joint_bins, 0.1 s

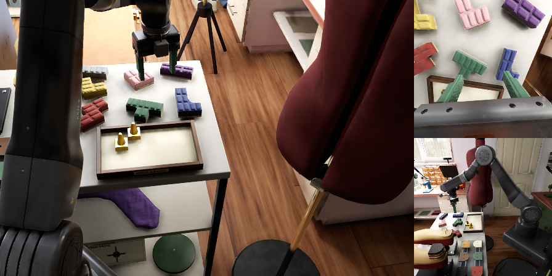R joints -32 49 66 0 65 -32, 600 261 129, 0 -1 -100, 90 -44 0, 76. Torso joints 452. Base. Camera -17 -338 798, 57 38 -73, 62 -78 7

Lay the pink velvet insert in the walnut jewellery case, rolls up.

124 136 115 128 133 123 176 128 128 128 128
